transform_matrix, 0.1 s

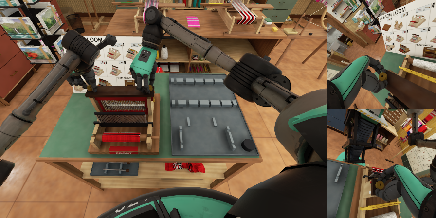R 481 -118 1043, 1 -1 -100, -69 72 -1, 22, tips 15 28 124, 24 66 126, 6 66 125, -10 40 66, -21 39 60. L 556 88 1043, -1 0 -100, -83 -56 1, 22, tips 15 -27 124, 24 -64 126, 6 -65 126, -10 -40 66, -22 -39 59. Base. Head -20 51. Camera 81 -26 1426, 58 -22 -79, -35 -94 1
right matrix: -0.719 -0.695 0.011 0.481 -0.695 0.719 -0.006 -0.118 -0.004 -0.012 -1.000 1.043; gripper: 0.022; thumb: 0.015 0.028 0.124; index: 0.024 0.066 0.126; middle: 0.006 0.066 0.125; ring: -0.010 0.040 0.066; little: -0.021 0.039 0.060
left matrix: 0.561 -0.827 -0.006 0.556 -0.827 -0.561 -0.003 0.088 -0.001 0.007 -1.000 1.043; gripper: 0.022; thumb: 0.015 -0.027 0.124; index: 0.024 -0.064 0.126; middle: 0.006 -0.065 0.126; ring: -0.010 -0.040 0.066; little: -0.022 -0.039 0.059
base: 0.000 0.000 0.000
head: -0.354 0.886

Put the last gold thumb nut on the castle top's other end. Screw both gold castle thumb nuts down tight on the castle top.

right matrix: -0.732 -0.681 0.010 0.481 -0.681 0.732 -0.008 -0.118 -0.002 -0.013 -1.000 1.044; gripper: 0.006; thumb: 0.015 0.037 0.122; index: 0.023 0.059 0.124; middle: 0.006 0.061 0.124; ring: -0.010 0.041 0.063; little: -0.021 0.039 0.057
left matrix: 0.546 -0.838 -0.007 0.555 -0.838 -0.546 0.004 0.088 -0.007 0.003 -1.000 1.044; gripper: 0.006; thumb: 0.016 -0.038 0.122; index: 0.023 -0.060 0.124; middle: 0.006 -0.061 0.124; ring: -0.010 -0.040 0.063; little: -0.021 -0.040 0.056
head: -0.353 0.885
